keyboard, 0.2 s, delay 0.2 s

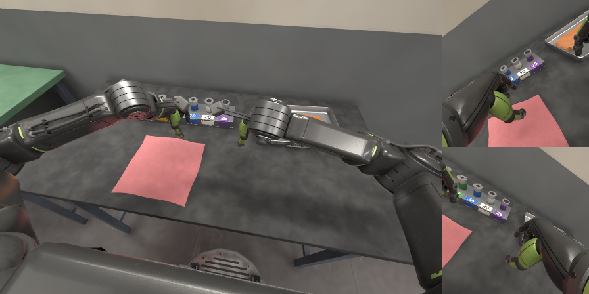R 66 411 367, -16 98 10, 20 -7 98, 33, tips 15 14 124, 15 80 125, 6 43 74, -10 40 66, -21 39 59. L -118 411 404, 18 98 3, -18 6 -98, 33, tips 15 -14 124, 15 -80 125, 7 -44 74, -10 -40 66, -22 -39 59. Base. Head 10 52. Camera 541, 0 79 61, 100 0 0

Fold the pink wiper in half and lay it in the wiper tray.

R> a1 L> a1 B -26 48 0.0
